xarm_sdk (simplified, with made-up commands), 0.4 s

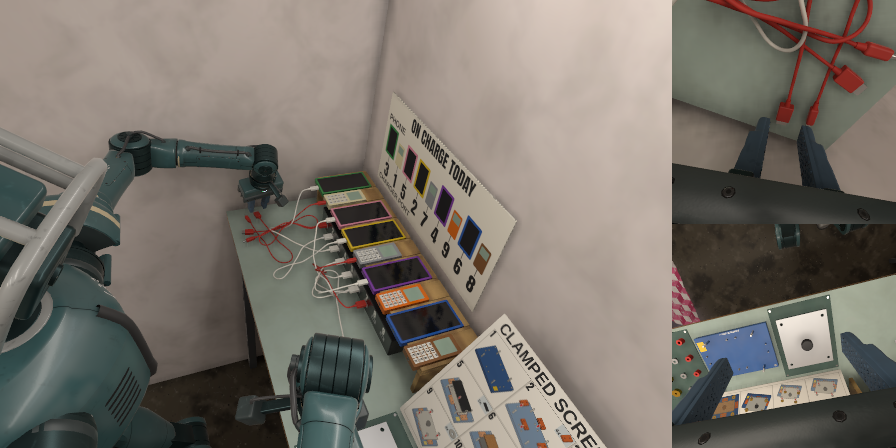R 362 -206 268, 0 0 -100, 0 100 0, 110. L 432 554 46, -6 31 -95, -98 -20 0, 29. Base. Camera 257 -405 866, 30 68 -67, 94 -33 9
right.set_servo_cartesian([361.9, -206.2, 267.6, 180.0, 0.0, -180.0])
right.set_gripper_position(850)
left.set_servo_cartesian([432.4, 554.4, 45.8, -179.8, 18.4, -78.4])
left.set_gripper_position(225)
base.move(0.0, 0.0, 0.0)

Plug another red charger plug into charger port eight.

right.set_servo_cartesian([361.9, -206.3, 267.6, 180.0, 0.0, -180.0])
left.set_servo_cartesian([432.6, 554.6, 15.4, -180.1, 17.3, -79.0])
base.move(0.1, 0.0, 0.0)
